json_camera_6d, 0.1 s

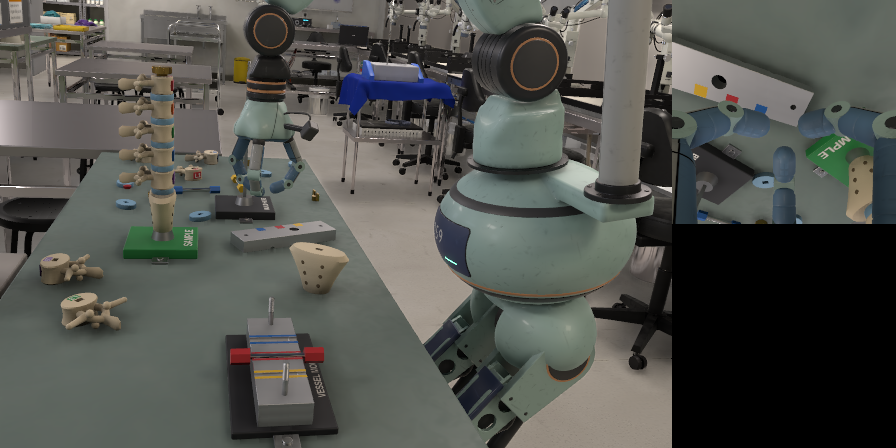R -118 -49 1045, -7 95 30, -91 6 -40, 25, tips 0 -20 133, 18 10 132, -18 11 132. Base. Camera 378, 8 -95 -31
{"arm": {"position": [-0.118, -0.049, 1.045], "rotation": [0.399, 0.306, -0.864, -0.914, 0.057, -0.401], "gripper": 0.025, "thumb": [0.000, -0.020, 0.133], "index": [0.018, 0.010, 0.132], "middle": [-0.018, 0.011, 0.132]}, "base": [0.000, 0.000, 0.000]}

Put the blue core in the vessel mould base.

{"arm": {"position": [-0.140, -0.066, 1.091], "rotation": [0.612, 0.291, -0.735, -0.787, 0.130, -0.604], "gripper": 0.025, "thumb": [0.000, -0.020, 0.132], "index": [0.018, 0.010, 0.132], "middle": [-0.018, 0.011, 0.132]}, "base": [0.000, 0.000, 0.000]}
